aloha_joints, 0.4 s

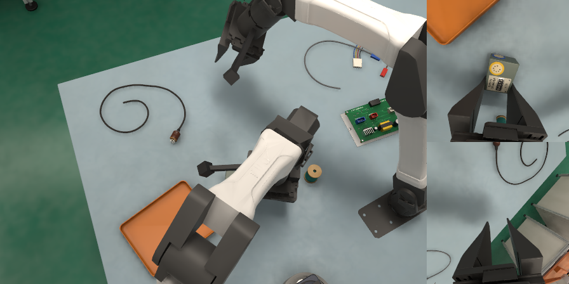R joints 18 27 75 55 84 62, 485 -98 925, 34 23 -91, 60 69 40, 36. L joints 65 30 89 60 90 -61, 256 -22 821, 0 0 -100, 81 -58 0, 45. Camera 52 183 1691, 34 -20 -92, -49 -87 1
[1.127, 0.526, 1.559, 1.053, 1.568, -1.067, 0.59, 0.321, 0.463, 1.305, 0.960, 1.458, 1.089, 0.48]

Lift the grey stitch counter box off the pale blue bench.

[1.125, 0.492, 1.577, 1.081, 1.568, -1.067, 0.46, 0.321, 0.463, 1.305, 0.960, 1.458, 1.089, 0.48]
